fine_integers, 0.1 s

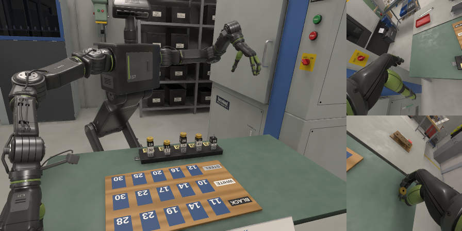R 529 -629 18, 1 1 -100, 87 -50 0, 22, tips 15 29 124, 24 66 126, 6 67 125, -10 40 66, -21 39 59. L 501 328 336, 0 0 -100, -100 0 0, 96, tips 15 12 123, 21 -106 124, 4 -106 125, -13 -107 122, -28 -104 102. Base. Camera 994 -674 480, -65 68 -34, 71 70 3
52896,-62927,1828,-27151,-15729,-141,2227,1478,2917,12435,2407,6584,12578,635,6704,12543,-959,4028,6604,-2142,3894,5908,50147,32777,33630,22167,-22234,30,9600,1507,1199,12309,2108,-10565,12423,400,-10620,12530,-1252,-10690,12154,-2812,-10438,10222,0,0,0

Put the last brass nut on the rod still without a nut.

52903,-62925,1646,-27165,-15721,-140,1964,1478,2817,12435,2407,6384,12578,635,6605,12543,-963,4039,6555,-2123,3894,5910,50147,32761,33637,22165,-22231,35,9600,1507,1198,12309,2108,-10565,12424,400,-10619,12530,-1252,-10689,12154,-2813,-10437,10222,-27,-7,-5
